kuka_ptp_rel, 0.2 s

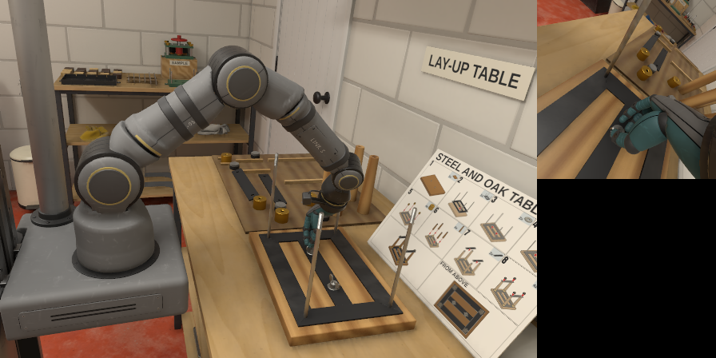R joints 2 43 5 90 24 50 -96, 489 66 53, -11 -26 -96, 10 96 -27, 15, tips 21 28 102, 20 59 105, 4 52 102. Torso joints 583. Base. Camera 90 -668 571, 32 86 -40, 95 -31 9

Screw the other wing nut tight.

PTP_REL {A1 0.16, A2 -0.40, A3 0.87, A4 -1.99, A5 -2.35, A6 4.16, A7 -3.66}
GRIP(18.8)
SET_thumb({thumb_x -3.7, thumb_y -4.3, thumb_z 2.0})
SET_middle({middle_x 0.4, middle_y 3.8, middle_z 2.0})
